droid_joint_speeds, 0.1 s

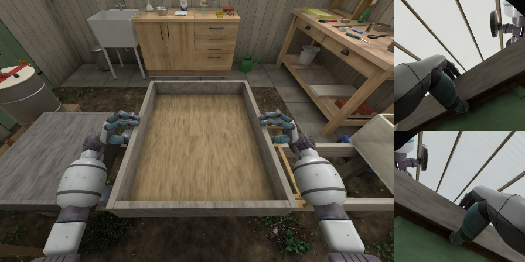R joints 35 27 0 85 154 -89 -84, 593 -244 976, -1 100 0, 0 0 100, 81, tips 21 7 153, 30 108 155, 6 108 155. L joints 34 22 4 87 149 -89 -82, 592 224 976, 1 -100 0, 0 0 -100, 81, tips 21 -6 154, 30 -108 155, 6 -108 155. Torso joints 463. Base. Head 0 49. Camera 202 0 1419, 66 0 -75, 0 -100 0

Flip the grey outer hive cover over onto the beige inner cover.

[-0.01, -0.12, 0.15, 0.02, -0.13, -0.05, 0.11, 0.45, 0.009, 0.146, -0.010, 0.000, -0.098, -0.006, 0.004, -0.049, -0.004, -0.01, 0.00, 0.01, 0.01, 0.00, 0.00, 0.00, 0.45, 0.005, -0.114, -0.006, -0.010, 0.066, -0.001, 0.000, 0.054, -0.004, 0.000, 0.000, 0.000, 0.00, 0.00, 0.00]
